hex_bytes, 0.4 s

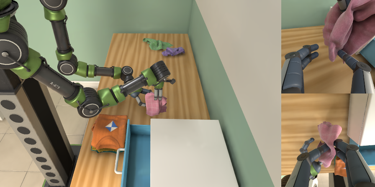R 82 802 851, 0 100 0, -3 0 -100, 0, tips 0 -4 141, 12 8 145, -12 7 145. L 50 890 897, 81 41 -43, -47 0 -88, 50, tips 0 34 145, 12 -33 146, -12 -33 146. Base. Camera 1765, -1 67 74, 100 1 0

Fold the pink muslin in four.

800800800800800800FFF80080080080080080080080080080480581E8008008009EA8007DC80280081E7FC80081E7FC800800800
